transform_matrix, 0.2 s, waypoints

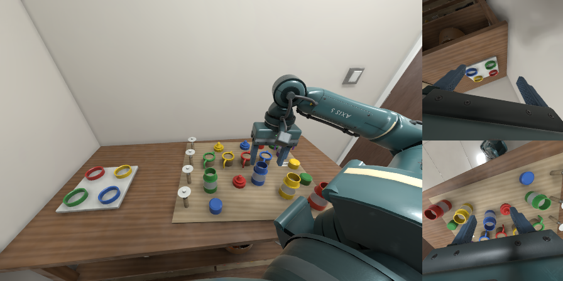R 271 -373 1041, 1 1 -100, 60 80 1, 72. L 453 309 1023, 62 -17 -77, 70 57 44, 110. Base. Head -35 34. Camera 102 -50 1333, 68 -47 -56, -57 -82 0
right matrix: -0.797 0.604 0.006 0.271 0.604 0.797 0.008 -0.373 0.000 0.010 -1.000 1.041; gripper: 0.072
left matrix: -0.359 0.698 0.620 0.453 0.807 0.565 -0.170 0.309 -0.469 0.439 -0.766 1.023; gripper: 0.110
base: 0.000 0.000 0.000
head: -0.607 0.592

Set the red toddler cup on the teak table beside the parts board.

right matrix: -0.747 0.665 0.002 0.241 0.665 0.747 0.000 -0.418 -0.001 0.001 -1.000 1.029
left matrix: -0.215 0.694 0.687 0.485 0.853 0.476 -0.213 0.283 -0.475 0.540 -0.695 1.038
head: -0.591 0.596
